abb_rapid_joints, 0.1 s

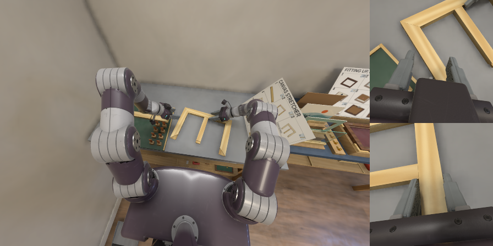R joints 10 57 29 56 -116 -58 -134, 578 -103 24, 16 75 -64, 98 -20 0, 40. L joints 14 23 32 104 -90 -41 33, 492 146 114, 43 -56 -70, -79 -61 1, 56. Torso joints 736. Base. Camera 14 11 740, 55 8 -83, 15 -99 0
T_ROB_R: MoveAbsJ [9.6,57.2,28.9,56.2,-115.7,-58.2,-134.3], vmax, fine, tool0;
T_ROB_R: g_MoveTo 39.8;
T_ROB_L: MoveAbsJ [14.0,22.5,31.8,103.5,-90.4,-40.7,32.6], vmax, fine, tool0;
T_ROB_L: g_MoveTo 56.0;
Set_torso [736.3];
Set_base [0.0,0.0,0.0];

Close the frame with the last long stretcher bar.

T_ROB_R: MoveAbsJ [9.5,57.2,28.9,56.2,-115.7,-58.1,-134.2], vmax, fine, tool0;
T_ROB_R: g_MoveTo 29.4;
T_ROB_L: MoveAbsJ [23.5,33.4,23.1,94.3,-114.4,-51.4,38.7], vmax, fine, tool0;
Set_base [-0.1,0.1,0.0];
